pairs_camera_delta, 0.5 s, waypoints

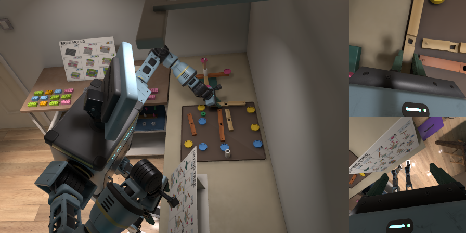R -54 302 909, 13 65 75, -39 73 -56, 110. L 278 -81 1670, 63 37 68, -1 88 -48, 25. Base. Camera 1274, -12 -65 -75

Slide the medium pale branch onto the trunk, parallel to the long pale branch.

R: position x=+0 y=+0 z=+0 | L: position x=+4 y=-120 z=-24 rotation rx=-7.6 ry=-20.5 rz=-26.2 grip=-8
